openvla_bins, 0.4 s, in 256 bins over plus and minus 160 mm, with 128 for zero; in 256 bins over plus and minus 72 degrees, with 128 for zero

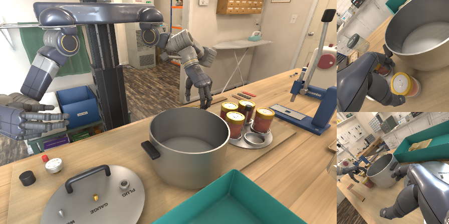R -302 4 480, 62 -6 79, 76 33 -57, 80, tips 15 -1 124, 24 94 125, 6 95 125, -10 40 66, -21 39 60. L 105 -37 689, 1 86 50, -56 -41 72, 74, tips 15 -2 124, 24 -91 126, 7 -91 125, -10 -40 66, -21 -39 59. Base. Camera 450, 0 -86 -50

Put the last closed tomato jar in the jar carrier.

128 128 128 128 128 128 213 128 128 128 128 128 128 128 128 128 128 128 128 128 128 128 129 145 143 129 127 128 181 128 124 128 127 131 128 128 131 128 128 128 128 128 128 128 128 128 128
